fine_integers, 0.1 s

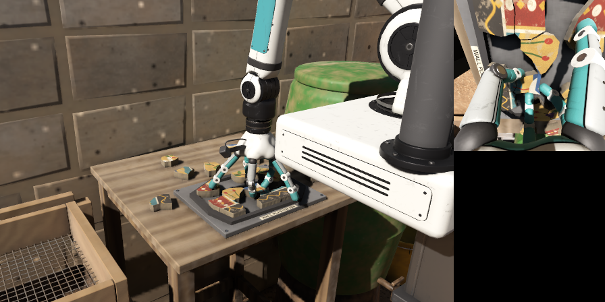R 403 51 37, 0 0 -100, 63 -78 0, 39, tips 0 -27 146, 102 -34 138, 16 22 147, -17 23 147, -102 -33 138. Base. Camera -282 618 488, 76 -53 -37, -57 -82 1
40340,5100,3710,29598,10512,57,3932,0,-2716,14647,10213,-3369,13786,1638,2213,14698,-1685,2272,14679,-10186,-3328,13785,0,0,0

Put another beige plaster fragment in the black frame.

40288,5031,4626,29595,10515,54,4642,0,-3216,14647,10313,-3369,13786,1938,2614,14698,-1985,2672,14679,-10286,-3328,13785,1,0,0
